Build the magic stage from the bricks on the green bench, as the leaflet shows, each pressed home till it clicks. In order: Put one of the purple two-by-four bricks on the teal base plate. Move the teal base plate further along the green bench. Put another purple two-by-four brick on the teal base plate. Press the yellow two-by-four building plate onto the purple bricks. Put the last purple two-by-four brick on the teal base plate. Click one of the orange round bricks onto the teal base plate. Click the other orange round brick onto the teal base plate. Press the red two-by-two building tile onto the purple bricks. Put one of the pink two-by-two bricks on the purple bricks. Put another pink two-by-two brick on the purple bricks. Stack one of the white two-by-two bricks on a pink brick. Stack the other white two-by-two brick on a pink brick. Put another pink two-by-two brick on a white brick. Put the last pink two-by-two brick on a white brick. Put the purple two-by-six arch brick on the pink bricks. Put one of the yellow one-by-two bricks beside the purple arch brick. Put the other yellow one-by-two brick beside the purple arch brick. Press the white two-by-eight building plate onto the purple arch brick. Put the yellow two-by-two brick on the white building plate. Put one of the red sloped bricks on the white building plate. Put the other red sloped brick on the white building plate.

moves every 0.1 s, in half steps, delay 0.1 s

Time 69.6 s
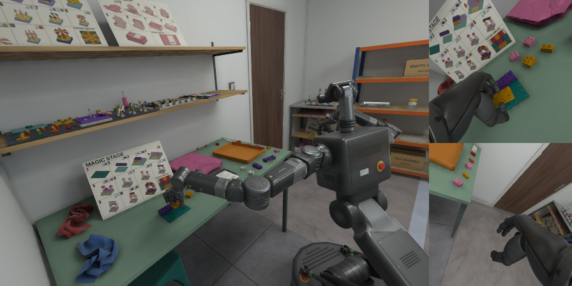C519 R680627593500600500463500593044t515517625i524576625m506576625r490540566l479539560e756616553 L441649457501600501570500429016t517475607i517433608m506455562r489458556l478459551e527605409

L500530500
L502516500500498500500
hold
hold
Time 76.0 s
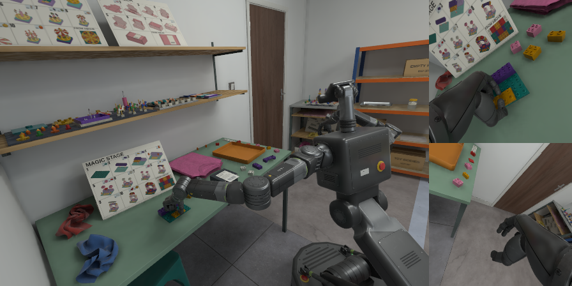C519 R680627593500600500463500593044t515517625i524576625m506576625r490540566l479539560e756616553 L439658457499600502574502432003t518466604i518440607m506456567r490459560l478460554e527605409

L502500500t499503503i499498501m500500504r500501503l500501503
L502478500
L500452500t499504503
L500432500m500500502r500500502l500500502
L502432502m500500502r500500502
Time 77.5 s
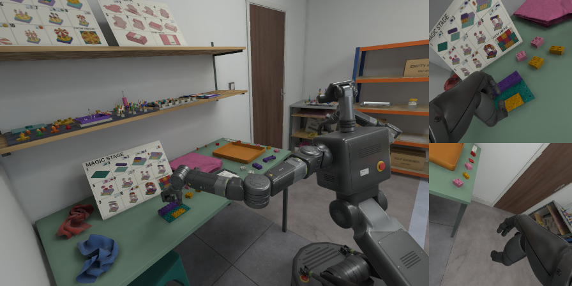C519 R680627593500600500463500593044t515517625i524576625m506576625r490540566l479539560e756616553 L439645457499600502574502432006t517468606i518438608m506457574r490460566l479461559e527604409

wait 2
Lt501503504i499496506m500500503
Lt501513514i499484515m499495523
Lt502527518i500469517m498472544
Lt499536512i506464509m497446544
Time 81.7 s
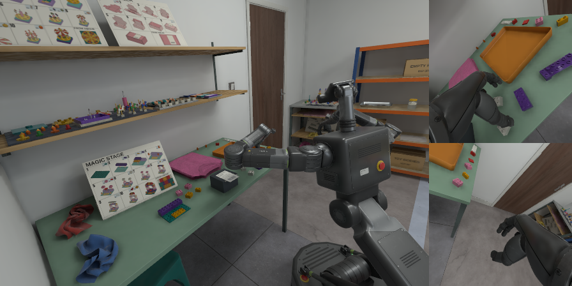C519 R680627594500600500463500593044t515517625i524576625m506576625r490540566l479539560e756616553 L551639558500600499553500415086t515504624i524403625m506403625r490460566l478461560e513598476

L510546508502502498500
L504532500
L500516498
hold
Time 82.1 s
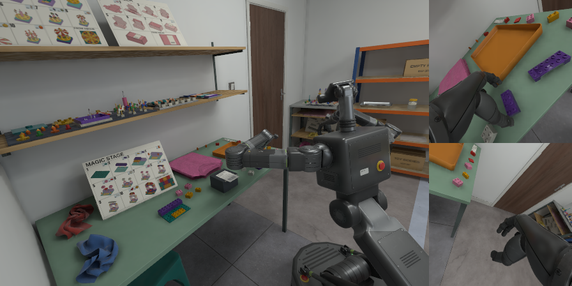C519 R680627594500600500463500593044t515517625i524576625m506576625r490540566l479539560e757616553 L555648561500600500551499414086t515504624i524403625m506403625r490460566l478461560e514603480

hold
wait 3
L498498496
L496498496
hold
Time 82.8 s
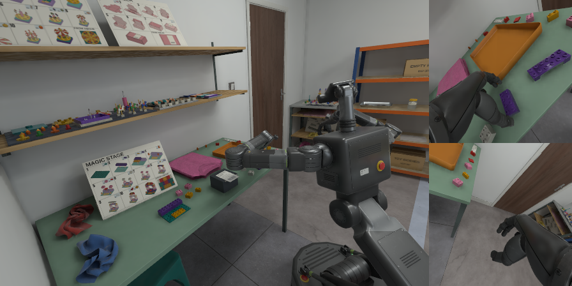C519 R680627594500600500463500593044t515517625i524576625m506576625r490540566l479539560e757616553 L555649561500600500551500414086t515504624i524403625m506403625r490460566l478461560e514603480

R500498498
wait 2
L504506496t500495500i500505500m500505500
L504516496
L504522496500500502500t500495500i500505500m500505500
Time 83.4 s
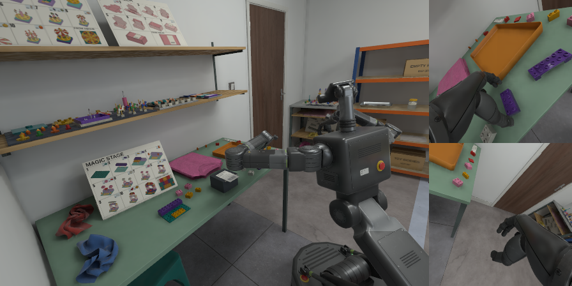C519 R680627594500600500463500593044t515517625i524576625m506576625r490540566l479539560e757616553 L555650561500600500551500414084t515503624i524404625m506404625r490460566l478461560e514603479

L502522498t500495500i500505500m500505500
L502516498t500495500i500505500m500505500
L500508498t500495500i500505500m500505500
Lt500496500i500505500m500505500
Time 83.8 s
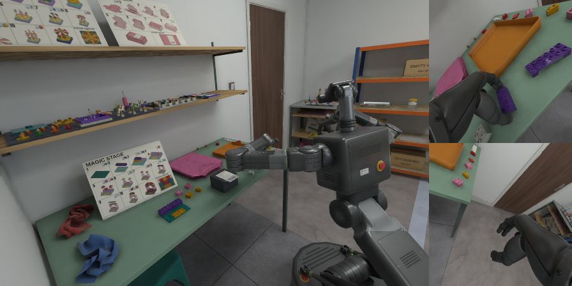C519 R680627594500600500463500593044t515517625i524576625m506576625r490540566l479539560e757616553 L555654560500600500551500414070t515496624i524411625m506411625r490460566l478461560e514605480

Lt500496500i500505500m500505500
Lt500496500i500505500m500505500
Lt500501500i500505500m500501500
L500498498t501488500i500505500m500505499r500500499l500500499
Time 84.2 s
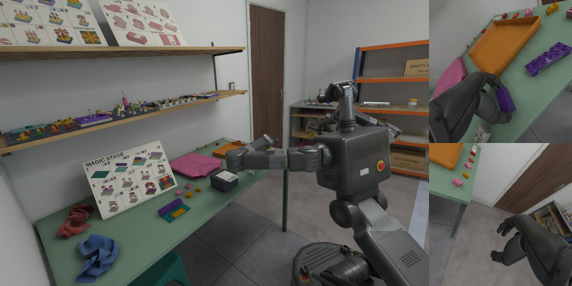C519 R680627594500600500463500593044t515517625i524576625m506576625r490540566l479539560e757616553 L555654560500600500551500414061t515493624i524417625m506417625r490460566l478461560e514605480

Lt501474497i499510499m500511498r500500497l501500497
Lt503462493i499515498m500516496
Lt502465493i498516498r500500497l501499497
Lt503464492i498519497m500519495r500500497l501500498
L500484498500498500500l500500498
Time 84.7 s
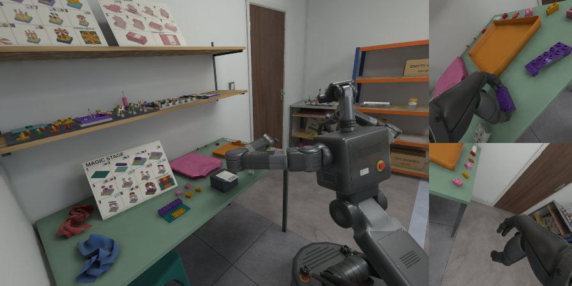C519 R680627594500600500463500593044t515517625i524576625m506576625r490540566l479539560e757616553 L555654560500600500551500414058t515490624i524417625m506417625r490460563l479460556e514605480

L500460498500496500500r500500497l500500498
L492432492500488500500e500468504
L475412483500476500500t502464492m499518496r500500497l500499498e498458496
L453410470500468500500e493460476
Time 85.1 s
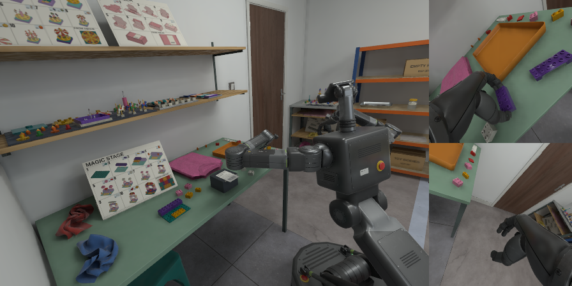C519 R680627594500600500463500593044t515517625i524576625m506576625r490540566l479539560e757616553 L554646560500600500556500417057t515490625i523418625m506417625r491460559l479460554e514602480

L432426457500464500500e490472456
L413450444500464500500r499499498l500499498e487484435
L403474438500464500500
L401488436500464500500
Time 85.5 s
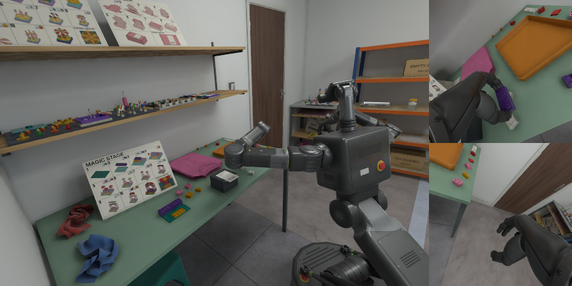C519 R680627594500600500463500593044t515517625i524576625m506576625r490540566l479539560e757616553 L540633551500600500574500433057t515490625i523418625m506417625r490459557l478459552e513596472

L401494434500464500500r500498499
L405498432500464500500
L405500428498464502500
L409498426498464502500
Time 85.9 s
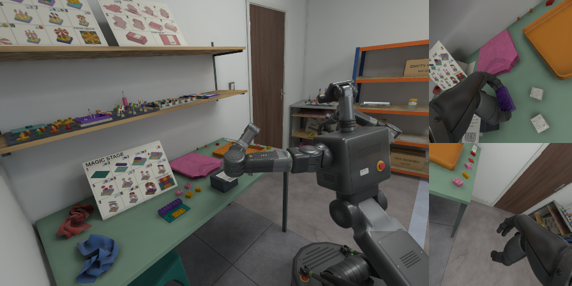C519 R680627594500600500463500593044t515517625i524576625m506576625r490540566l479539560e757616553 L520632538500600500589500454057t515490625i523418625m506417625r490458556l478459551e511598456

L410498424500464502500
L412498422500464500500
L412498420500464500500
L414496418500464500500
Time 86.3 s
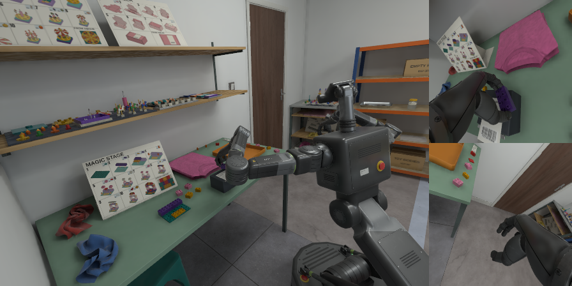C519 R680627594500600500463500593044t515517625i524576625m506576625r490540566l479539560e756616553 L501632523500600500597500477057t515490625i523418625m506417625r490457556l478459551e513599442

L416496418500464502500
L418498418500464502500
L418498416500464500500
L418498416500464500500
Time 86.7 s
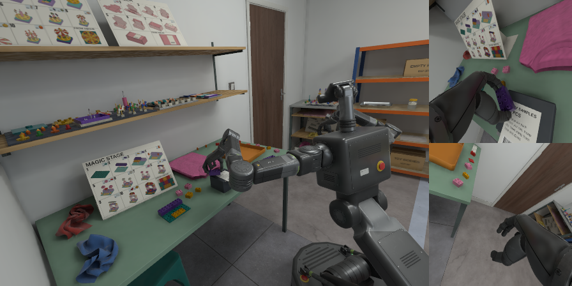C519 R680627594500600500463500593044t515517625i524576625m506576625r490540566l479539560e756616553 L484632507500600500600500502057t515490625i523418625m506417625r490457556l478459551e516599431

L418498418500464500500
L416498418500464502500e507504480
L416498416500464502500e503506486
L418498418500464500500e504506492
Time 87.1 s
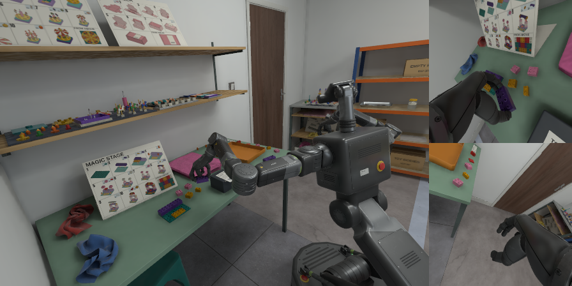C519 R680627594500600500463500593044t515517625i524576625m506576625r490540566l479539560e756616553 L467632490500600501596499527057t515490625i523418625m506417625r490457556l478459551e518600424

L418496418500464500500
L418502418498464502500
L418508418498464502500
L424524423500464502500
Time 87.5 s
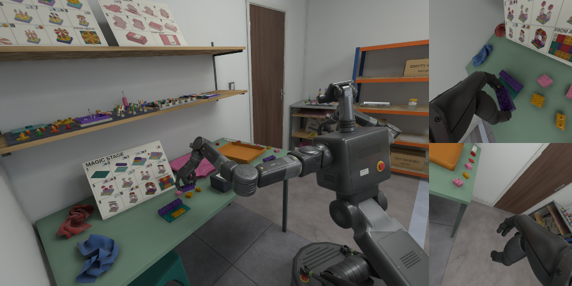C519 R680627593500600500463500593044t515517625i524576625m506576625r490540566l479539560e756616553 L450633474501600500587499550057t515490625i523418625m506417625r490457556l478459551e518600423

L431542431500464502500
L448556448500468502500
L469558469500476502500
L487550487500484502500
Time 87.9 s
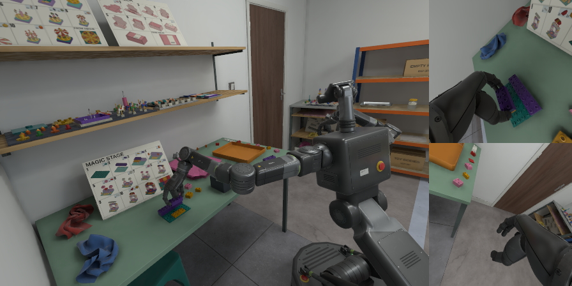C519 R680627593500600500463500593044t515517625i524576625m506576625r490540566l479539560e756616553 L437642461501600501573499569057t515490625i523418625m506417625r490457556l478459551e517600427

L498536496498490502500t501464492i499518497
L502522500
hold
hold
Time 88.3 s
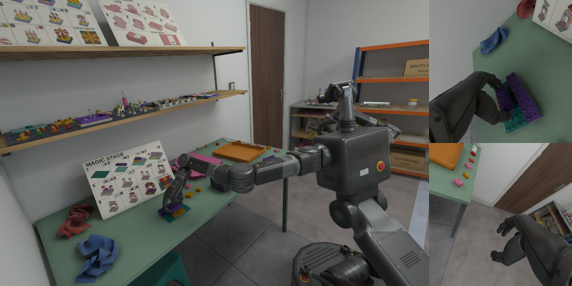C519 R680627594500600500463500593044t515517625i524576625m506576625r490540566l479539560e756616553 L436649460500600500568500573057t514490624i523418625m506417625r490457556l478459551e516601429

hold
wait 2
L504496502
hold
L504496502
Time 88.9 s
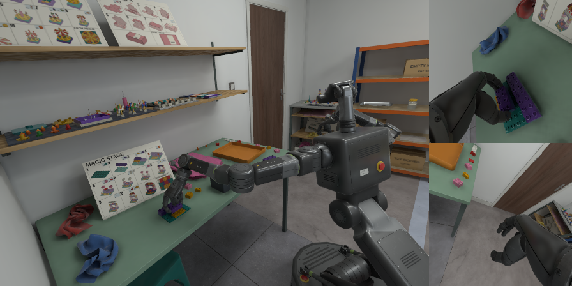C519 R680627594500600500463500593044t515517625i524576625m506576625r490540566l479539560e756616553 L436649460500600500568500573057t514490624i524418625m506417625r490457556l478459551e516601429

hold
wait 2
L498496502
L492498506500498498500
L490498508
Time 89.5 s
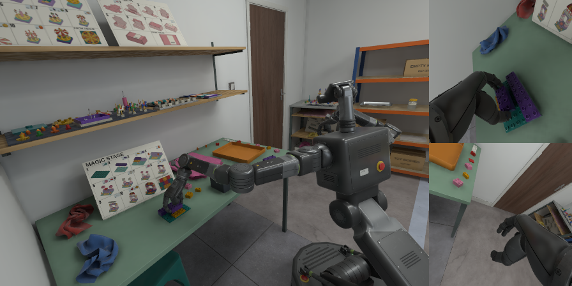C519 R680627593500600500463500593044t515517625i524576625m506576625r490540566l479539560e756616553 L436649461500600500568500573057t514490624i524418625m506417625r490457556l478459551e516601429

L492498508t504464492
L496498504
L498498502
L500504500
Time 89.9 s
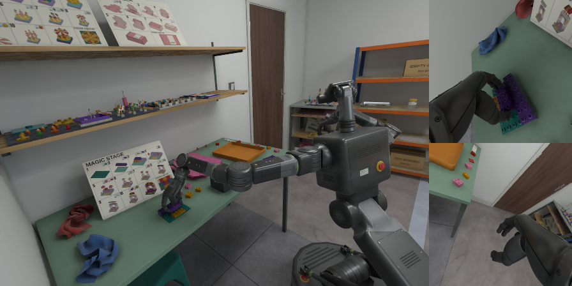C519 R680627594500600500463500593044t515517625i524576625m506576625r490540566l479539560e756616553 L434650462501600500568499574057t515490625i524418625m506417625r490457556l478459551e515601433

L502510500
L502512500
L502508500
L502508500
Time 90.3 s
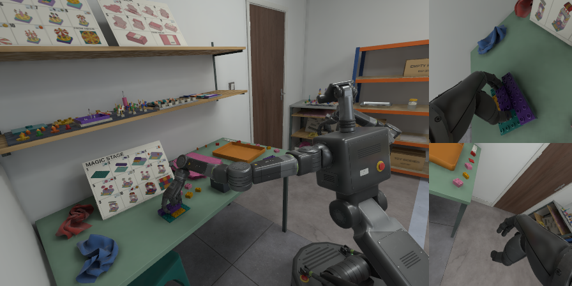C519 R680627594500600500463500593044t515517625i524576625m506576625r490540566l479539560e756616553 L434652462501600500568499574057t515490625i524418625m506417625r490457556l478459551e515601433

L502512500
L502516500
L502520500
L502524500
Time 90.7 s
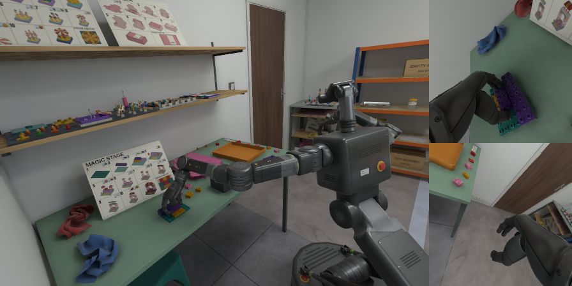C519 R680627593500600500463500593044t515517625i524576625m506576625r490540566l479539560e756616553 L434652462500600500568500574057t515490624i524417625m506417625r490457556l478459551e515601433

L500528500
hold
hold
L502510500
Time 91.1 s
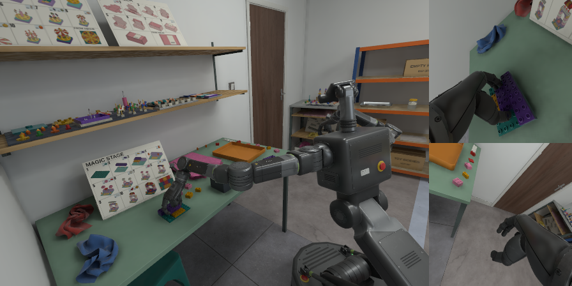C519 R681627594500600500463500593044t515517625i524576625m506576625r490540566l479539560e756616553 L434653462500600501568500574057t515490624i524417625m506417625r490457556l478459551e515601433

L502500500
L500498500
hold
hold
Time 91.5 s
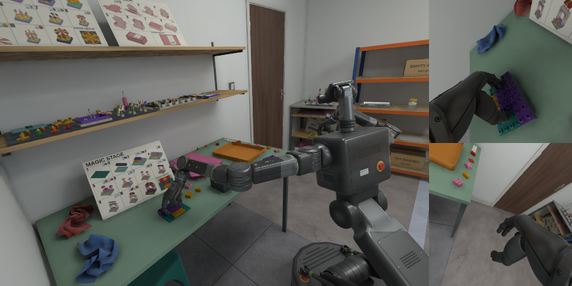C519 R680627594500600500463500593044t515517625i524576625m506576625r490540566l479539560e756616553 L434653462501600500568499573057t515490624i524418625m506418625r490457556l478459551e515601433

hold
L502498500t501481498i499509500m500509499
Lt500501500i500501500m500501500
Li500499500m500499500
L502496500t500501500i500499500m500499500
L504486500t500501500i500498500m500498500
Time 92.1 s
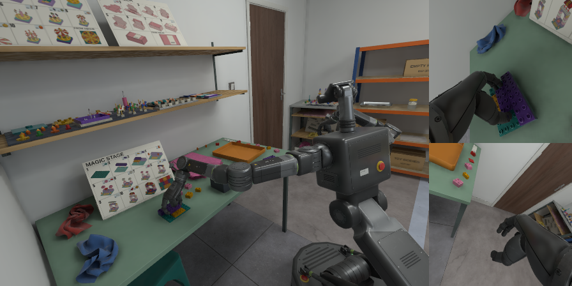C519 R680627594500600500463500593044t515517625i524576625m506576625r490540566l479539560e756616553 L434653462501600500568499574062t515493624i524416625m506416625r490457556l478459551e515601433

L504474500t500502500i500497500m500497500
L502460498t500508500i500492500m500492500r500500503l500500502
L502456498t500506500i500494500m500493500r500501504l500501503
L502468500t500503500i500497500m500497500r500502507l501502506
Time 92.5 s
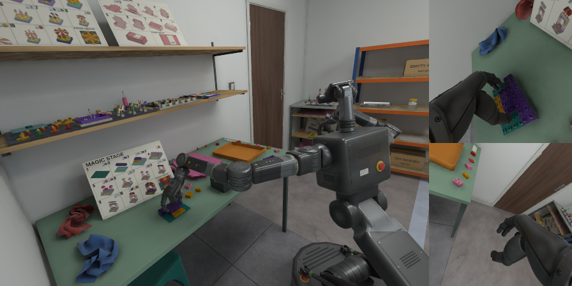C519 R680627594500600500463500593044t515517625i524576625m506576625r490540566l479539560e756616553 L434648462501600500568499574072t515498625i524410625m506410625r490458557l478459552e515601433

Lt500499500
Lr500500504l500500503
Lr500500502l500500502
Lr500500502l500500502
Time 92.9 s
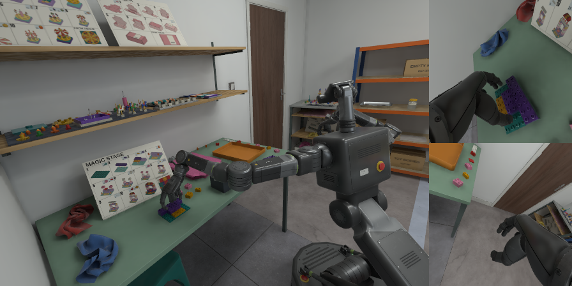C519 R680627594500600500463500593044t515517625i524576625m506576625r490540566l479539560e756616553 L434645462501600500568499574074t515498624i524409625m506409625r490459564l478460558e515601433

hold
L502494500t500498500i500504500m500503500r500501502
L502478506t500492500i500510500m500508500
L503462514502498506500t500488500i500513500m500512500
L505448532509492516500t500489500i500513500m500512500
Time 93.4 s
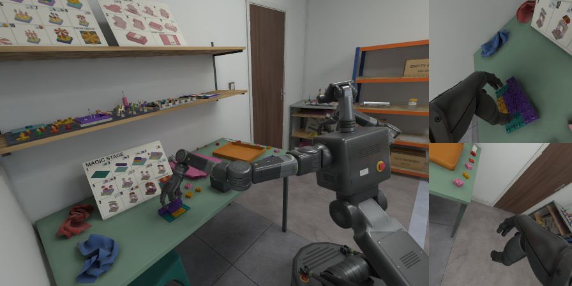C519 R680627593500600500463500593044t515517625i524576625m506576625r490540566l479539560e756616553 L434643463501600500568499574063t515493625i524416625m506414625r490460566l479460559e515601434

L506440548515488525500t500489500i500511500m500512500
L507438558519484529500t500490500i500505500m500505500
L507438560521484531500t500496500i500504500m500505500
L507438560521484531500t500497500
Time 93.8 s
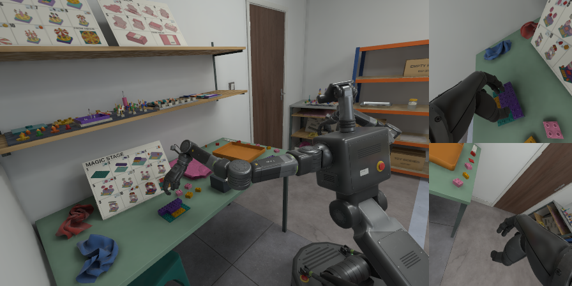C519 R680627594500600500463500593044t515517625i524576625m506576625r490540566l479539560e756616553 L434632473483598510561502579038t515480625i524428625m506427625r490460566l479460559e514600434

L507440558521484531500t500498500
L506448550519488525500t501487497i499506499m500506498r500499498l500500499e495492514
L504456542517490521500t500497500i500501500m500501500r500499500l500501500e495492512
L503466530513492515500t500501500i500498500m501499500e496494510
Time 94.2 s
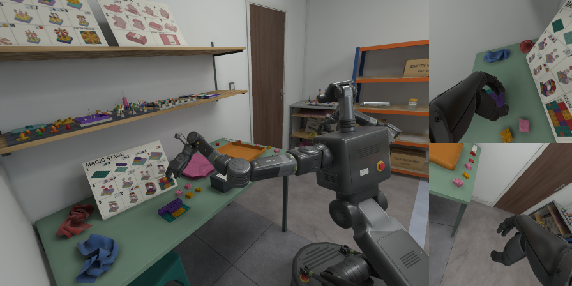C519 R680627594500600500463500593044t515517625i524576625m506576625r490540566l479539560e756616553 L434621485463591521552501585026t516473623i523432625m506432624r490460565l478460559e514599437

L503478520509494512500r500500501e496498508
L503486512506498506500e498498502
hold
hold
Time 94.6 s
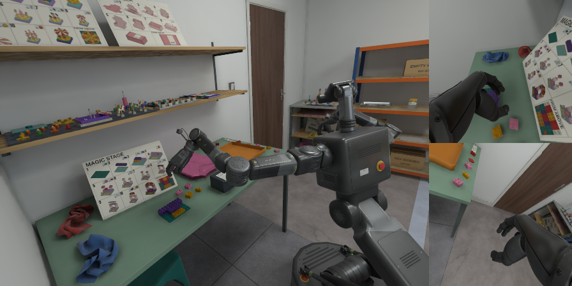C519 R680627594500600500463500593044t515517625i524576625m506576625r490540566l479539560e756616553 L434617489457587525549500587033t515477624i523429625m507429625r490460566l478461559e513598439

hold
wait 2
L502498496
hold
hold
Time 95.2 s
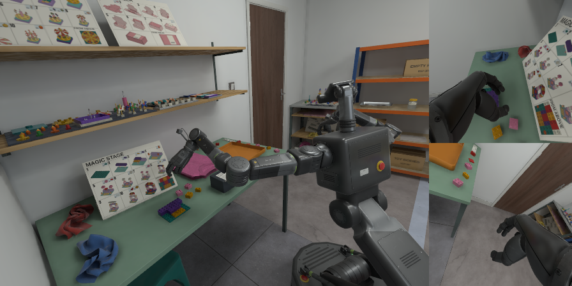C519 R680627594500600500463500593044t515517625i524576625m506576625r490540566l479539560e756616553 L434617488457587525550500587033t515477624i523429625m507429625r490460566l478461559e513598438

hold
hold
B506502494
B516507484
B528511472
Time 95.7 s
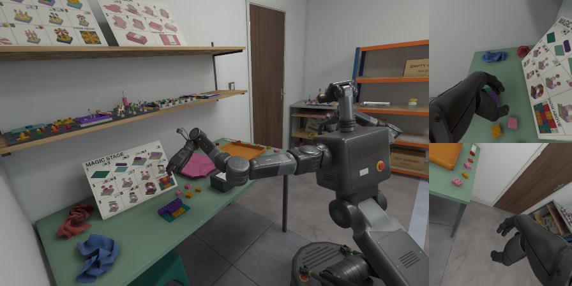C519 R681626594500600501465499594044t515517625i524576625m506576625r490540566l479539560e756616553 L434616491457586526551499586033t515477624i523429625m507429625r490460566l478461559e513598440

B539515461
B549518452
B555519446
B559520441
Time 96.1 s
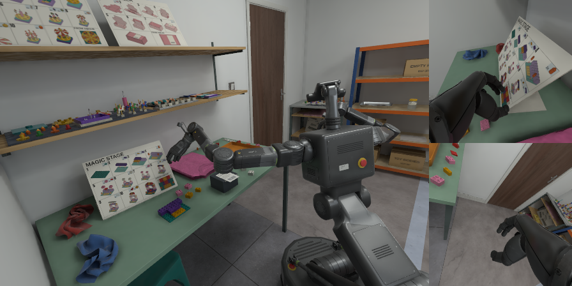C519 R684627604500600500476500597044t515517625i524576625m506576625r490540566l479539560e754616553 L426617534461587531561499579033t515477624i523429625m507429625r490460566l478461559e500598468

B560521439
B560521439
B557520443
B551518450
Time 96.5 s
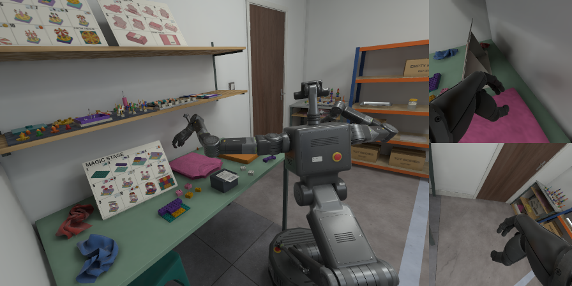C519 R692627618500600500495500600044t515517625i524576625m506576625r490540566l479539560e752616554 L425617595467587537574500567033t515477624i523429625m507429625r490460566l478461559e486598517

B544516456
L504494494 B533513466
B523509477
B511504489
